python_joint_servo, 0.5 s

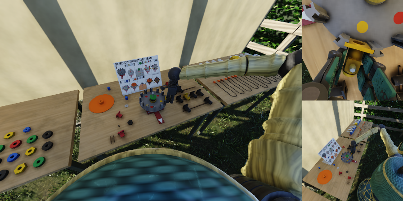R joints 110 46 58 116 95 68 -14, 660 -187 904, 0 1 -100, 98 -21 0, 31. Torso joints 646. Base. Head -4 48. Camera 129 -6 1492, 67 -4 -74, -6 -100 0
arm.servo_j([1.924, 0.811, 1.008, 2.024, 1.665, 1.193, -0.236])
arm.gripper.move(0.031)
torso.move(0.646)
base.move(0.000, 0.000, 0.000)
head.move(-0.064, 0.838)

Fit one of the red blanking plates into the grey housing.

arm.servo_j([1.935, 0.812, 1.012, 2.025, 1.676, 1.202, -0.239])
arm.gripper.move(0.040)
